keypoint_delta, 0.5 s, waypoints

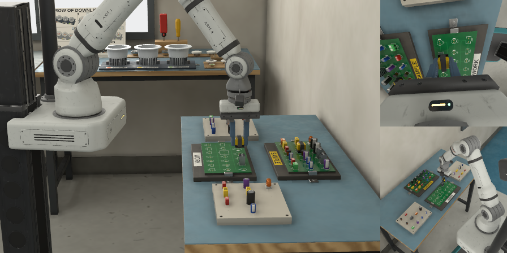R 139 583 1746, 1 100 -1, -100 1 -2, 25. Base. Camera 680, 0 29 96, 100 1 0

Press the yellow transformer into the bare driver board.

R469506597474500501524499502 B500500500
